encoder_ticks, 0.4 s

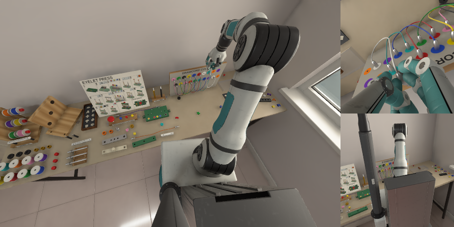R joints 17 27 86 4 61 -36, 645 -161 294, 11 3 -99, 95 28 11, 25, tips 0 28 100, 15 -5 146, 11 13 147, -10 12 146, -15 -5 147. Torso joints 709. Base. Camera 8 181 837, 48 -4 -88, -8 -100 0
2242,2358,3032,2096,2742,1643,25,0,28,100,15,-5,146,11,13,147,-10,12,146,-15,-5,147,709,0,0,2048

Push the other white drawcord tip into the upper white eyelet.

2228,2364,3013,2082,2755,1732,9,0,28,101,15,-5,147,-1,12,143,2,11,142,-16,-5,147,709,0,0,2048
